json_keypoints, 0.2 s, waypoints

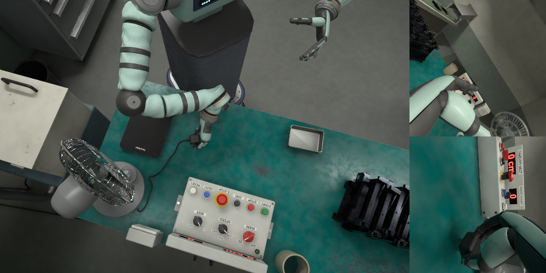R 432 -274 42, -21 -51 -83, 92 -39 2, 30, tips 13 17 104, 18 59 105, 3 60 105. L 417 65 429, -11 -99 11, -94 14 30, 81, tips 13 10 103, 18 -89 104, 3 -89 105. Camera 693 -367 1082, -24 12 -96, 48 88 -1
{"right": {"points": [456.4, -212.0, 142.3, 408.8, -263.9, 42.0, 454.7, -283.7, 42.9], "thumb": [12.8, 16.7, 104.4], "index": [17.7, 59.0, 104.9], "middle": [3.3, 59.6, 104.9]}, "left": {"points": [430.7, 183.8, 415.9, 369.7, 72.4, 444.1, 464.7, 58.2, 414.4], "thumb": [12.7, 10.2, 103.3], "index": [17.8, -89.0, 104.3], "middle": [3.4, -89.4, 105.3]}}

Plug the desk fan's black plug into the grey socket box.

{"right": {"points": [452.2, -225.0, 163.8, 422.6, -274.2, 57.0, 453.8, -290.6, 61.8], "thumb": [16.0, 47.8, 92.8], "index": [17.0, 38.2, 97.9], "middle": [3.6, 48.1, 101.1]}, "left": {"points": [430.4, 183.9, 416.1, 369.3, 72.5, 444.3, 464.4, 58.3, 414.6]}}
